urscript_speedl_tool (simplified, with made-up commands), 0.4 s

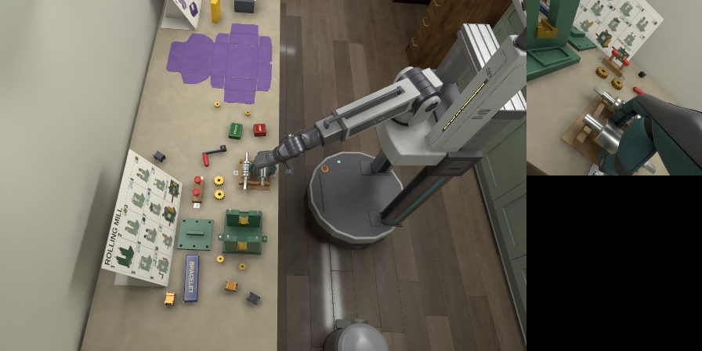R 80 1338 720, 0 100 0, -100 0 3, 49, tips 15 15 122, 24 79 123, 6 79 123, -8 31 78, -18 32 71. Base. Camera 1370, 6 88 47, 100 -6 0

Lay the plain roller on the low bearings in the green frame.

speedl(in_tool([-0.002, 0.000, 0.011, 0.00, 0.00, 0.00]), a=5)
rq_move(134)
set_thumb([0.000, 0.011, -0.002])
set_index([0.000, -0.010, 0.000])
set_middle([0.000, -0.008, -0.002])
set_ring([-0.001, 0.001, -0.002])
set_little([0.000, 0.000, 0.000])
set_base([0.000, 0.000, 0.000])
